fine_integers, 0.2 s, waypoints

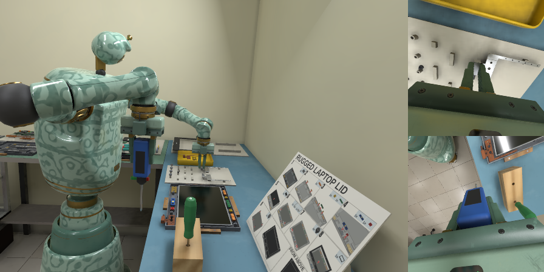R 363 -363 247, 0 0 -100, 100 1 0, 42. L 506 264 31, 0 1 -100, 99 13 0, 11. Base. Camera 565 -1100 488, -4 98 -21, 100 6 7
36346,-36334,24701,22067,22279,2,4185,50604,26435,3096,-20677,-23569,-47,1087,0,0,0

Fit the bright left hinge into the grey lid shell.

36318,-36318,24815,22066,22277,5,3193,50537,26359,5188,-20678,-23579,-54,0,1,9,1
